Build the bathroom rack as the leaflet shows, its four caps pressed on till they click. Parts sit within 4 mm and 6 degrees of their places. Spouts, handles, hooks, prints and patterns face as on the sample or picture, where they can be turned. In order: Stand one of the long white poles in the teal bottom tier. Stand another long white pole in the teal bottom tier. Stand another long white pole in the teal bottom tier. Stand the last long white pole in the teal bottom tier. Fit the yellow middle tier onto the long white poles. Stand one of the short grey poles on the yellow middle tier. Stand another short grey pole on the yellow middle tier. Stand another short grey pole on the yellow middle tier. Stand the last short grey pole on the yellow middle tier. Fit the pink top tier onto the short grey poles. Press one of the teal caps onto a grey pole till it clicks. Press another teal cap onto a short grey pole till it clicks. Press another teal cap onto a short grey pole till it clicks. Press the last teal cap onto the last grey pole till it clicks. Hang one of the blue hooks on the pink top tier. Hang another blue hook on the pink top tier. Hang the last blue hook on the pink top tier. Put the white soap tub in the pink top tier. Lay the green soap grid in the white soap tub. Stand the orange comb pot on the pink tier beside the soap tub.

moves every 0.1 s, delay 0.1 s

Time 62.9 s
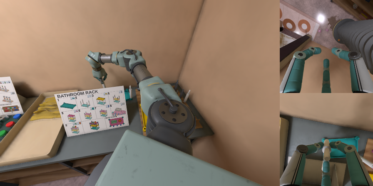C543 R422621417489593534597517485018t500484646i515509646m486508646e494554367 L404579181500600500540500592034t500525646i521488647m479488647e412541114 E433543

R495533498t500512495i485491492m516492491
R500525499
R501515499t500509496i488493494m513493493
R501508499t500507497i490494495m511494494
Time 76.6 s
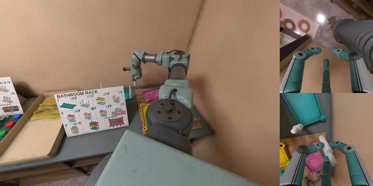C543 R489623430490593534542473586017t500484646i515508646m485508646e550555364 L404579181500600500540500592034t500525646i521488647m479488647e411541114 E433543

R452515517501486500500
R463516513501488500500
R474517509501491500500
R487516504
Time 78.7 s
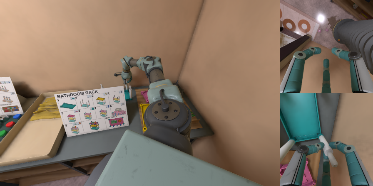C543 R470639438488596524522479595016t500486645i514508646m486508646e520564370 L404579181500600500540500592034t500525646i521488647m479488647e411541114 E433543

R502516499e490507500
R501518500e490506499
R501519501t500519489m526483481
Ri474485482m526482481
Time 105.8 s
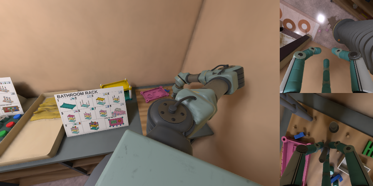C543 R582651406516594532509531405017t500483646i514508646m485508646e592557332 L403580181500600500540500592034t500525646i521488647m479488647e410541115 E433543

R493473498501493500500
R485464496500488500500
R472459494500483500500
R459459493500479500500e501476496
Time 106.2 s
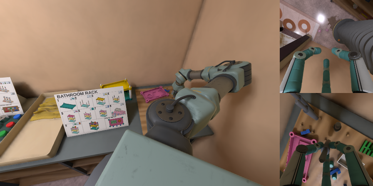C543 R579642406513593533518531407017t500483646i514508646m485508646e593552330 L403580181500600500540500592034t500525646i521488647m479488647e410541115 E433543

R450463492500477500500e500480497
R446466492500477500500
R444469492500477500500
R443472492500477500500
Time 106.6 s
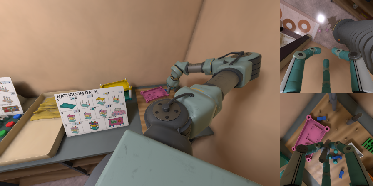C543 R561629404504593536542531415017t500483646i514508646m485508646e593543329 L403579181500600500540500592034t500525646i521488647m479488647e410541115 E433543

R443474492500477500500
R443475492500477500500e489493513
R441476492500477501500
R441477491500477501500
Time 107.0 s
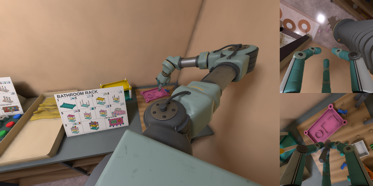C543 R540620402494593535565530430017t500483646i514508646m485508646e589538333 L403579181500600500540500592034t500525646i521488647m479488647e410541115 E433543

R441477492500477500500
R441478491500477500500
R440478492500477500500e477502524
R441478492500477501500e476506524
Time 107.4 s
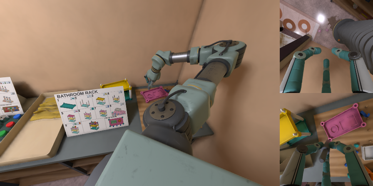C543 R518612399484593532582530451017t500483646i514508646m485508646e583537340 L403579181500600500540500592034t500525646i521488647m479488647e410541115 E433543

R441478492500477501500e474508525
R441478492500477500500e472510526
R441477492500477500500
R440477492500477500500
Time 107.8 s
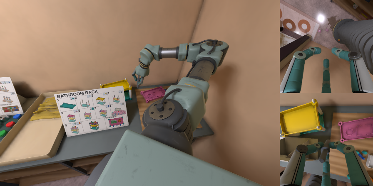C543 R496605397476593526592530476017t500483646i514508646m485508646e575539349 L404579181500600500540500592034t500525646i521488647m479488647e411541115 E433543

R440478492500477501500
R440479492500477501500
R440480492500477500500
R439482492500477500500
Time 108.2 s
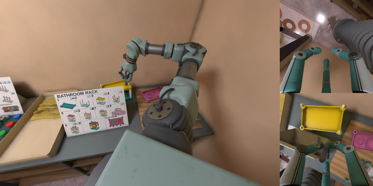C543 R475597394469593518595531503017t500483646i514508646m485508646e561545359 L404579181500600500540500592034t500525646i521488647m479488647e411541115 E433543

R439485492500477500500
R438488492500477501500
R438494492501477501500e435524514
R439501492501477501500e434517510
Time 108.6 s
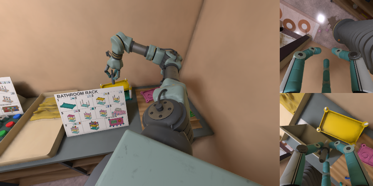C543 R452593392466594508590531530017t500483646i514508646m485508646e541556367 L404579181500600500540500592034t500525646i521488647m479488647e411541114 E433543

R446513493501478500500
R456524494501480500500
R472531496501483500500
R485532497500486501500
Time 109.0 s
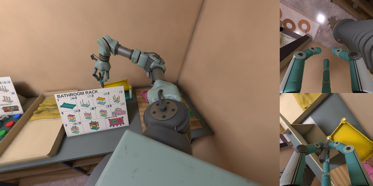C543 R434598389465594499579530553017t500483646i514508646m486508646e521561370 L404579181500600500540500592034t500525646i521488647m479488647e412541114 E433543

R495527499
R500520499500496501500
R501512499
R501506499
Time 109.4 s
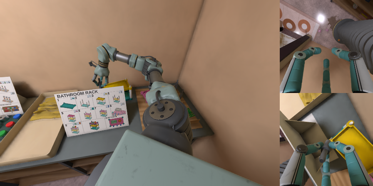C543 R431608389464593495573531561017t500483646i514508646m485508646e518566369 L404579181500600500540500592034t500525646i521488647m479488647e411541114 E433543

R501502499
R501500499
R501500499
hold
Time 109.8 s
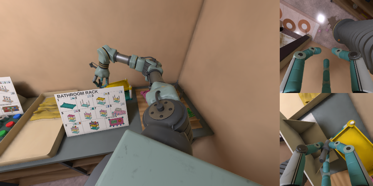C543 R431610389464593495573531561017t500483646i514508646m485508646e518566369 L404579181500600500540500592034t500525646i521488647m479488647e411541114 E433543

hold
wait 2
R501500499500500497500t500514493i481490489m520490488
R501501499501500495500t500520489i473486482m527485481
R501502499501500493500t500521488i472485480m528485479
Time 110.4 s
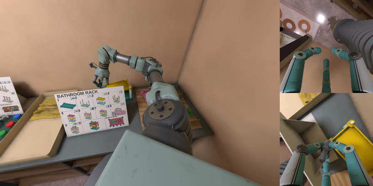C543 R431610389465594495573530561017t500483646i514508646m486508646e518567369 L404579181500600500540500592034t500525646i521488647m479488647e411541114 E433543

R501503499501500493500m528484479
R501505499
R502507499
R501510499500500499500
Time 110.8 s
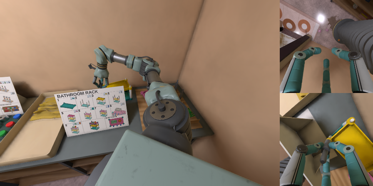C543 R431612389473596496576524561016t500484645i513508646m486508646e514566369 L404579181500600500540500592034t500525646i521488647m479488647e411541114 E433543

R501511499
R501512500
R501515500
R500517500
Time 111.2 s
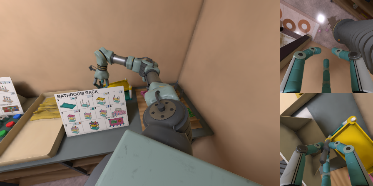C543 R431615390473596496576524561016t500484645i513508646m486508646e513567370 L404579181500600500540500592034t500525646i521488647m479488647e411541115 E433543

R500519500
R500516501
Ri473485480m526485481
hold
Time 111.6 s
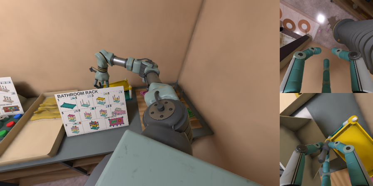C543 R431617390472596497576524561016t500483646i514506645m487507645e513568370 L404579181500600500540500592034t500525646i521488647m479488647e411541115 E433543

hold
R501509500t500518491i479490487m520489488
R501505499t500506498i492496497m507496497
R501503499t500499500i500501500m500501500
R501501499t500498500i501501500m499501500
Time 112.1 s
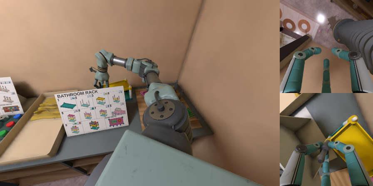C543 R431617390473596496576524561017t500481646i514506645m486506645e513568370 L404579181500600500540500592034t500525646i521488647m479488647e411541115 E433543

R501500499t500497499i502502500m498502500
R501496499t500497500i503502500m497502500
R502489498t500491500i510507501m491506501
R502481498t500493501i509506501m490507502
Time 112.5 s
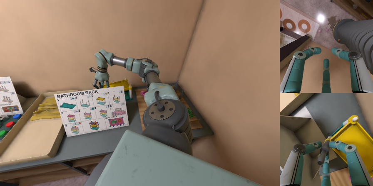C543 R431617389474596496576523561024t500478646i517508645m483509645e513568369 L404579181500600500540500592034t500525646i521488647m479488647e411541114 E433543

R501471499i506505501m493505501
R500463499m497502501
R500459499i501502500
R502460499
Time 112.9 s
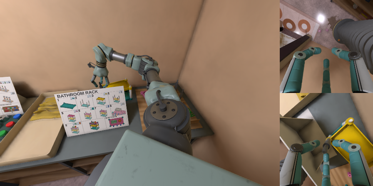C543 R431607390473596496576523561041t500472647i524513646m475514646e513565370 L404579181500600500540500592034t500525646i521488647m479488647e411541114 E433543

R509467500501500499500
R518475501502501498500
R534486503504501496500
R548494505505501495500
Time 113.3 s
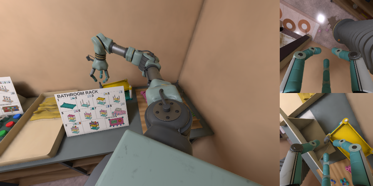C543 R435596390475597498576521561042t500471647i525515646m475514647e514559370 L404579181500600500540500592034t500525646i521488647m479488647e412541114 E433543

R560502506506501494500
R566506506506502494500
R568509507506502494500
R568510507506502493500
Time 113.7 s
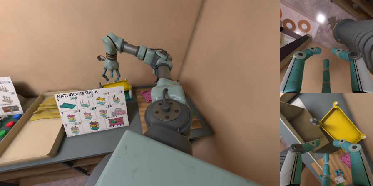C543 R455597392482598505579511561042t500471647i525515646m475514647e529556370 L404579181500600500540500592034t500525646i521488647m479488647e411541114 E433543

R567511507506502493500
R567510506506502493500
R567510506506502493500
R567510507506501493500
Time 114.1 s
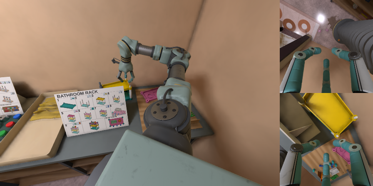C543 R479602395490599513581500559042t500471647i525515646m475514647e549552365 L404579181500600500540500592034t500525646i521488647m479488647e411541114 E433543

R567510507506501493500
R567510507506501494500
R567510507506502494500
R567510506506502493500e536486473
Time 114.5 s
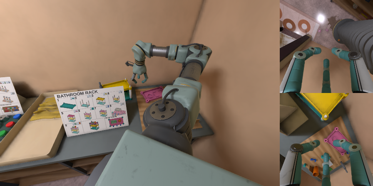C543 R503606398498598521581489558042t500471647i525515646m475514647e566545356 L404579181500600500540500592034t500525646i521488647m479488647e411541114 E433543

R567510506506502493500e533490473
R567510507506502493500e532493472
R567510507506502494500
R568510507507502493500
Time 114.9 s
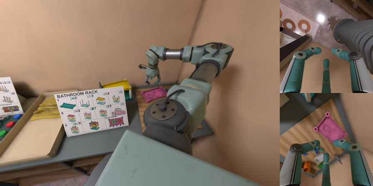C543 R527610401507596528581479554042t500471647i525515646m475514647e578541346 L404579181500600500540500592034t500525646i521488647m479488647e411541115 E433543

R567510507507502493500
R567510507506502493500e522497474
R567511507506501493500e521500474
R566511507506501494500e519504476
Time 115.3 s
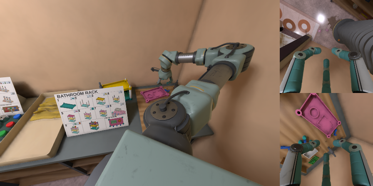C543 R551614404515593535580468551042t500471647i525515646m475514647e587538336 L404579181500600500540500592034t500525646i521488647m479488647e410541115 E433543

R564511507506501494500e517503477
R560510506506502494500e514506481
R552509505505502495500
R545507505504501496500
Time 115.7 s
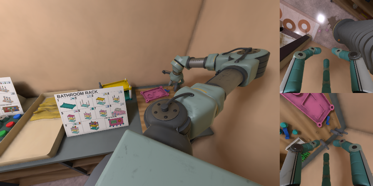C543 R574618407523588541578458547042t500471647i525515646m475514647e593540327 L403579181500600500540500592034t500525646i521488647m479488647e410541115 E433543

R543506505503501497500
R543506505
R538510504e506511492
R530514503e505515494
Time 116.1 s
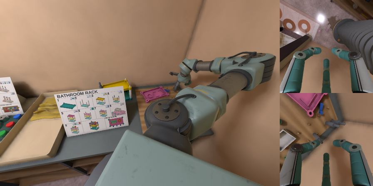C543 R589621409526586543577454545042t500471647i525515646m475514647e596542323 L403579181500600500540500592034t500525646i521488647m479488647e410541115 E433543

R518516502
R508516500
R501510500
R500505499
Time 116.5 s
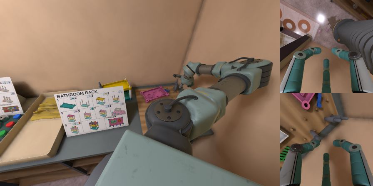C543 R595627410526586543577454545042t500471647i525515646m475514647e597546323 L403579181500600500540500592034t500525646i521488647m479488647e410541115 E433543

hold
hold
hold
R501504498500499501500
R502511498
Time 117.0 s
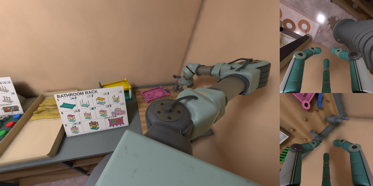C543 R595628410526586543577454544042t500471647i525515646m475514647e597547323 L403579181500600500540500592034t500525646i521488647m479488647e410541115 E433543

R502522498
R501530499
R500536499e497525506 Le500500500
R500537499e496528507
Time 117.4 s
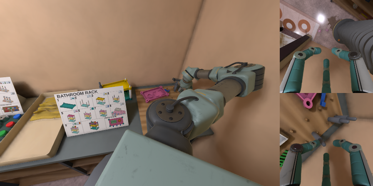C543 R595636409525587543577455545042t500471647i525515646m475514647e597551324 L403579181500600500540500592034t500525646i521488647m479488647e410541115 E433543

R500533499e497526503
R501527499e496521505
R501520499
R501514498
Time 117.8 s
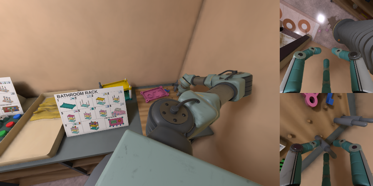C543 R595649409525587543577455545042t500471647i525515646m475514647e595561326 L403579181500600500540500592034t500525646i521488647m479488647e410541115 E433543

R500507499
hold
hold
hold
Rt500504500i497498500m504498500
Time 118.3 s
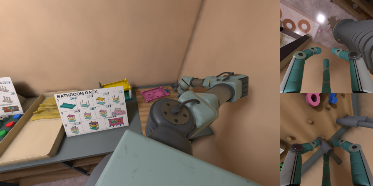C543 R595651410525587543577455545042t500471647i525515646m475514647e595563326 L403579181500600500540500592034t500525646i521488647m479488647e410541115 E433543

Rt500505500
Rt500505500i497498500m504498500
Rt500505500i497498500m504498500
Rt500505500i497498500m504498500
Rt500505500i496498500m504498500
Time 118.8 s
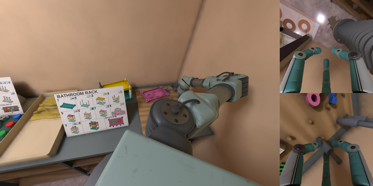C543 R595651410525587543577455545032t500477647i522513646m479512647e595563326 L403579181500600500540500592034t500525646i521488647m479488647e410541115 E433543

Rt500505500i496498500m504498500
Rt500505500i496498500m504498500
Rt500505500i496498500m504497500
Rt500501500i499500500m501499500
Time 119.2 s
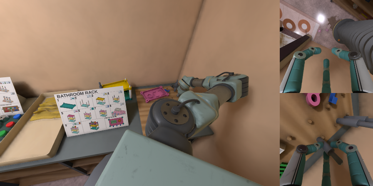C543 R595651410525587543577455545022t500483647i518511646m483510647e595563326 L403579181500600500540500592034t500525646i521488647m479488647e410541115 E433543

Rt500505497i494496497m507496496
Rt500510494i487492493m513492492
R501498499t500513493i484490491m517490490
R501492499i484492492
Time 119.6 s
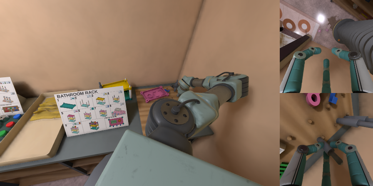C543 R595651410525587543577455545019t500485646i517509646m485509646e595563326 L403579181500600500540500592034t500525646i521488647m479488647e410541115 E433543

R499485499m515491492
R491479501500497500500
R481475503500495500500
R466473506500492500500e497483506
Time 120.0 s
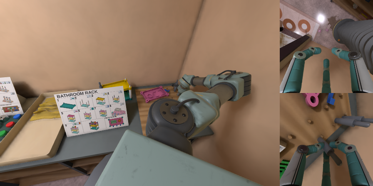C543 R595648410525587543577455546018t500485646i516509646m485509646e595560326 L403579181500600500540500592034t500525646i521488647m479488647e410541115 E433543

R454471509500490500500e494484511
R445472511501489500500e489485515
R441473512500488500500e487486518
R439474512500488500500e485488520
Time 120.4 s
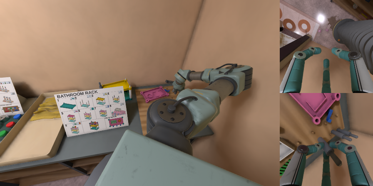C543 R580638413520587546571455554018t500485646i516509646m485508646e593554329 L403579181500600500540500592034t500525646i521488647m479488647e410541115 E433543

R439475512500488500500e482491523
R439476512500488500500e481493523
R439476512500488501500e479495524
R439477512500488501500e477497525
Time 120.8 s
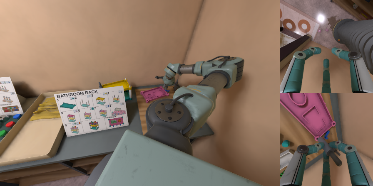C543 R558630418513587548562455564018t500485646i516509646m485508646e588550337 L403579181500600500540500592034t500525646i521488647m479488647e410541115 E433543

R439478512500488501500e475498525
R439477512501488500500e473498525
R439478512501487500500e472502525
R438477512500487500500
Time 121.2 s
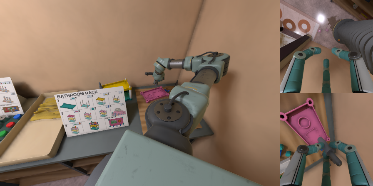C543 R536622423506587550552455572018t500485646i516509646m485508646e579549346 L403579181500600500540500592034t500525646i521488647m479488647e410541115 E433543

R438476512500488500500
R438478512500488500500
R439479512501488500500
R439479513501488501500
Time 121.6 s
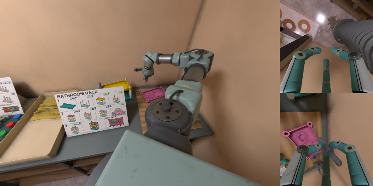C543 R513615428498587550540455580018t500485646i516509646m485508646e568550355 L404580181500600500540500592034t500525646i521488647m479488647e411541114 E433543

R438479512500488501500
R438481512500488500500
R440483512500488500500
R446486511501490500500
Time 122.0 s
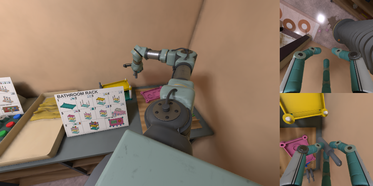C543 R491608433490587549528456585018t500485646i516509646m485508646e554552363 L404580181500600500540500592034t500525646i521488647m479488647e411541114 E433543

R453490509501491501500
R465497506501493500500
R476503504500495500500
R488509502500497500500
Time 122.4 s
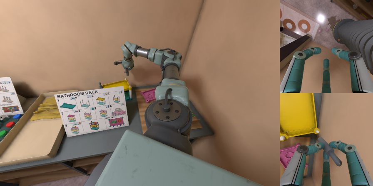C543 R473605437485587547518455588018t500485646i516509646m485508646e540555367 L404580181500600500540500592034t500525646i521488647m479488647e411541114 E433543

R495511500
R500510499i485494492
R501506498
hold
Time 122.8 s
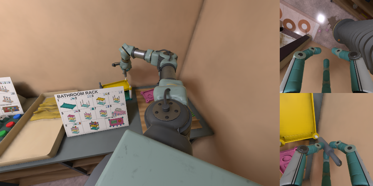C543 R470609438483587547516456588018t500485646i516509646m485508646e537557368 L404580181500600500540500592034t500525646i521488647m479488647e411541114 E433543

R501500498
hold
R501499499m517492491
hold
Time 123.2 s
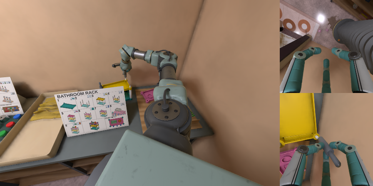C543 R470610438483587547516455588018t500485646i515509645m484508646e537557368 L404580181500600500540500592034t500525646i521488647m479488647e411541114 E433543

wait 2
R500499498499500499500t500514493i483491491m520490488
R499500498497500497500t500520489i476487484m527486481
R498501498496500496500t500521488i475486483m528486480
R498502498495500495500m528485480
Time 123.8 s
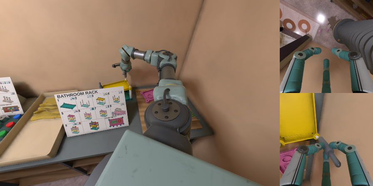C543 R470611438485588546515457589017t500486646i515509645m485508646e536557368 L404580181500600500540500592034t500525646i521488647m479488647e411541114 E433543

R499504498496500496500
R500505498497500497500
R501506498
R501507498
